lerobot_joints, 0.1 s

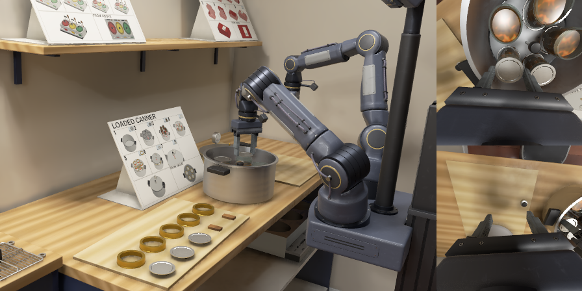R joints -15 13 -29 92 -14 72 -18, 431 -339 232, 0 0 -100, -17 99 0, 76. L joints -20 61 33 66 -44 78 28, 502 -95 136, 0 0 -100, 50 87 0, 62. Torso joints 536. Base. Camera -241 1505 613, 46 -85 -25, -87 -49 7
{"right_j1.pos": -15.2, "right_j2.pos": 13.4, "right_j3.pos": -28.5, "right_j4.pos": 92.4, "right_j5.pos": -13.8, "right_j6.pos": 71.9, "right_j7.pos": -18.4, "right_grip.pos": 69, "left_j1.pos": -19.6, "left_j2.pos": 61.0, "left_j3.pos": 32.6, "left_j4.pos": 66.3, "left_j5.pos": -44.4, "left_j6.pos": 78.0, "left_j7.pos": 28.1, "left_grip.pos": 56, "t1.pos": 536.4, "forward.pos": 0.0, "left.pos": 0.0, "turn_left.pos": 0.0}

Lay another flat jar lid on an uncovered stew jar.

{"right_j1.pos": -15.2, "right_j2.pos": 13.4, "right_j3.pos": -28.5, "right_j4.pos": 92.4, "right_j5.pos": -13.8, "right_j6.pos": 71.9, "right_j7.pos": -18.4, "right_grip.pos": 69, "left_j1.pos": -19.4, "left_j2.pos": 61.6, "left_j3.pos": 32.2, "left_j4.pos": 66.9, "left_j5.pos": -44.7, "left_j6.pos": 76.7, "left_j7.pos": 28.4, "left_grip.pos": 47, "t1.pos": 536.5, "forward.pos": 0.0, "left.pos": 0.2, "turn_left.pos": 0.0}
